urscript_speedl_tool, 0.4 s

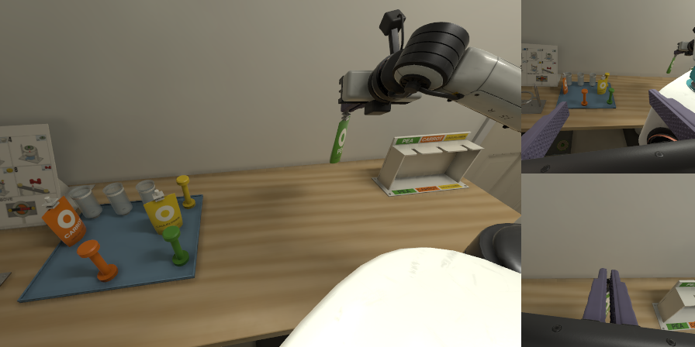R 218 172 522, 2 52 86, 100 0 -3, 6. L -253 45 -216, 1 34 94, 97 -25 7, 128. Base. Head -43 36. Camera 1370, 0 59 81, 100 0 0

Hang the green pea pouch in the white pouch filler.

speedl(in_tool([-0.086, 0.221, 0.065, -0.27, 0.01, 0.16]), a=5) # right
rq_move(243) # right
speedl(in_tool([0.000, 0.000, 0.000, 0.00, 0.00, 0.00]), a=5) # left
rq_move(0) # left
set_base([0.000, 0.000, 0.000])
set_head([0.00, 0.00])
